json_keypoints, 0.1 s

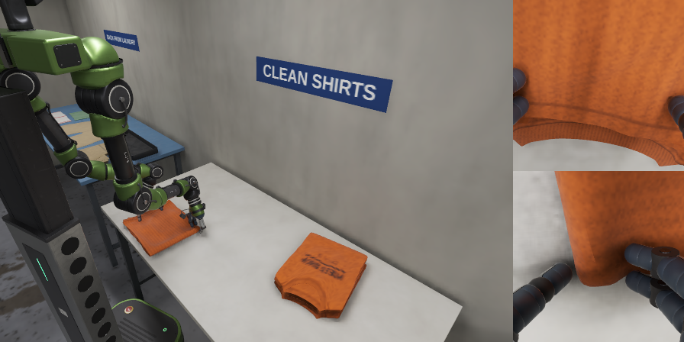R 399 -234 22, 5 13 -99, 34 93 14, 40, tips 0 -29 146, 12 28 147, -12 28 147. L 373 50 30, 0 0 -100, -98 20 0, 108, tips 0 63 146, 12 -62 147, -12 -62 147. Base. Camera -518 -1042 1017, 77 40 -50, 46 -89 -1
{"right": {"points": [393.3, -250.1, 140.4, 389.2, -262.2, 17.4, 409.4, -206.3, 25.8], "thumb": [0.0, -29.1, 145.6], "index": [11.5, 27.9, 146.7], "middle": [-11.5, 28.1, 146.6]}, "left": {"points": [373.3, 49.7, 149.6, 310.8, 62.5, 29.5, 435.8, 36.8, 29.6], "thumb": [0.0, 63.2, 145.8], "index": [11.5, -61.6, 146.8], "middle": [-11.5, -61.5, 147.0]}, "base": [0.0, 0.0, 0.000]}

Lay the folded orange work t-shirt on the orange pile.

{"right": {"points": [393.1, -250.1, 139.5, 388.8, -262.7, 16.4, 409.2, -206.1, 24.9], "thumb": [0.0, -29.2, 145.5], "index": [11.5, 28.1, 146.8], "middle": [-11.5, 28.0, 146.8]}, "left": {"points": [374.6, 51.0, 149.9, 312.1, 64.1, 29.8, 437.4, 38.4, 30.0], "thumb": [0.0, 63.3, 145.7], "index": [11.5, -61.9, 146.7], "middle": [-11.5, -61.9, 147.0]}, "base": [0.0, 0.1, 0.000]}
